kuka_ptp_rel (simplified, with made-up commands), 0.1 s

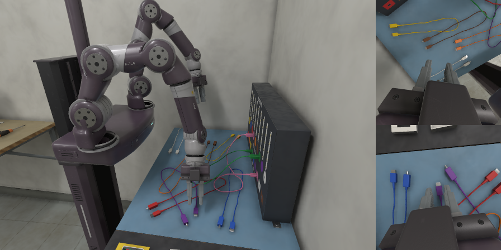R joints -13 22 51 93 -56 27 150, 382 -201 54, 4 -38 -92, -99 -11 0, 26. L joints 30 5 6 130 23 36 -90, 340 289 256, 18 -16 -97, -68 -74 -1, 30. Torso joints 732. Base. Camera 464 -731 562, -17 90 -40, 98 17 -3

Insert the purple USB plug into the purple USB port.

R: PTP_REL {A1 -0.15, A2 -0.22, A3 0.87, A4 -0.51, A5 -0.79, A6 -0.09, A7 1.33}
L: PTP_REL {A1 0.04, A2 -0.05, A3 0.00, A4 0.05, A5 0.02, A6 0.00, A7 -0.06}
